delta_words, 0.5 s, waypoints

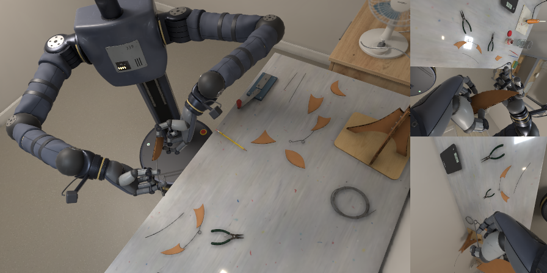R -214 644 293, 99 -9 8, 11 96 -26, 17, tips 15 24 125, 15 70 125, 6 43 74, -10 40 66, -22 39 59. L -227 647 407, -93 0 -36, -11 -96 27, 24, tips 17 -20 107, 17 -73 108, 6 -45 64, -10 -43 56, -22 -42 51. Camera 1820, -12 84 54, 99 14 0

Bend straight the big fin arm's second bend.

R right 1 down 6 near 1 tipnear 17 cw 2 tipright 1 close 1t500500500i500500500m500500500r500500500l500500500 L left 1 close 16t501486495i502513495m500500500r500500500l500500500
